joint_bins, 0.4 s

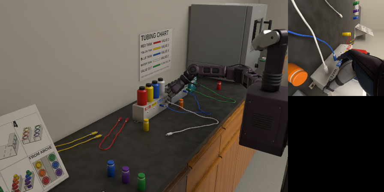R joints 91 59 -93 75 116 -49 -101, 616 -297 90, 64 -13 -75, 0 99 -17, 57, tips 13 -9 104, 14 86 105, 5 36 67, -8 33 55, -18 33 50. Torso joints 703. Base. Camera -102 1035 653, 53 -77 -35, -83 -56 1

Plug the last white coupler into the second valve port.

128 129 128 133 128 128 128 157 128 137 129 128 116 129 128 128 128 128 128 128 128 128 128 128 128 128 128
